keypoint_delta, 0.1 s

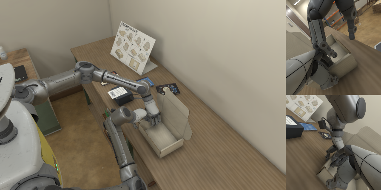R -18 959 744, 10 99 10, 72 -14 68, 60, tips 12 13 134, 25 89 135, 6 89 135, -11 89 131. L 45 1027 801, 2 100 -1, -52 2 86, 19, tips 16 -35 133, 24 -70 134, 7 -70 134, -11 -70 131. Base. Camera 1056, 0 70 71, 100 1 0

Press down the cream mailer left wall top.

R502501501495501497502499503t500499500i500500500m500500500r500499500 L500512501506500490491501516t503469487i498517494m500508498r500503499 B500500500
